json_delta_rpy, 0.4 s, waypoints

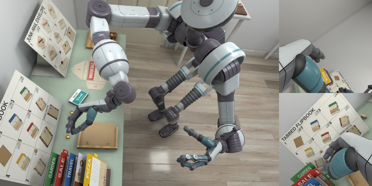R 867 155 990, 72 56 -42, 47 -83 -31, 7, tips 26 68 144, 30 98 155, 5 93 154. L 516 418 1033, 65 -76 8, -75 -65 -13, 119, tips 21 13 152, 30 -130 154, 6 -130 154. Base. Camera 928 509 1773, -41 -42 -81, -84 52 15

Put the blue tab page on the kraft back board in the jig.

{"right": {"position": {"x": 41.8, "y": 84.1, "z": -31.9}, "rotation": {"roll": 0.1, "pitch": -0.1, "yaw": 0.5}, "thumb": {"thumb_x": 0.0, "thumb_y": -0.1, "thumb_z": 0.0}, "index": {"index_x": 0.3, "index_y": 0.6, "index_z": 0.0}, "middle": {"middle_x": 0.0, "middle_y": -0.1, "middle_z": 0.0}}, "left": {"position": {"x": -0.2, "y": 0.1, "z": 0.1}}}
